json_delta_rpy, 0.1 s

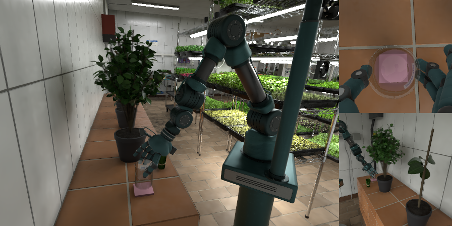R 404 433 107, 41 40 -82, 70 -71 0, 68, tips 0 -48 145, 35 79 145, 12 38 146, -12 39 147, -35 78 145. Camera -4 971 522, 47 -84 -27, -86 -50 4

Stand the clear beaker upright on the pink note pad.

{"arm": {"position": {"x": 0.2, "y": 0.0, "z": -4.4}, "grip": 0.42}}
